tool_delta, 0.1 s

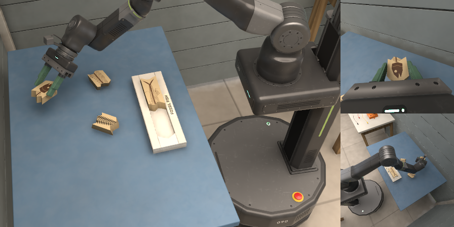R -405 1008 947, -54 59 -59, -73 2 69, 55. Base. Camera 1112, 0 77 64, 100 -1 0

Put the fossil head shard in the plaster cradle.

R524489492486497511490 B500500500
